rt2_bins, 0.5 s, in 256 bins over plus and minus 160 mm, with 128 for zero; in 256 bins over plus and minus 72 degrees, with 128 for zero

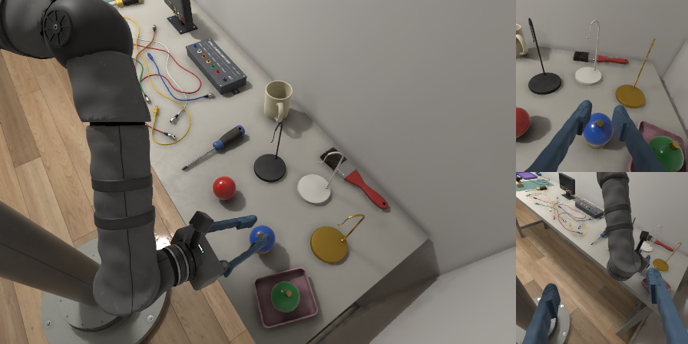R 375 -227 346, 18 83 -53, 96 -2 29, 124. L 635 50 120, 66 58 -47, 65 -76 -2, 30. Camera 639 -163 688, -3 53 -85, 99 13 5

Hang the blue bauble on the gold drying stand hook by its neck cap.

0 128 128 128 128 128 128 0 134 132 109 128 126 135 193
